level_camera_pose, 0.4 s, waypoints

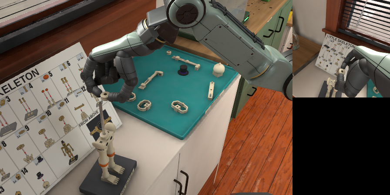R -90 410 502, -19 93 -31, -87 -2 49, 7, tips 23 37 128, 24 73 130, 8 54 76, -14 52 68. Camera 694, 0 63 78, 100 0 0
R477603376481593469413498549007t500500500i500500500m500500500r500500500

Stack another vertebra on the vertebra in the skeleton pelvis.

R474604375481593469413498549000t500503499i501496498m500499501r500499501
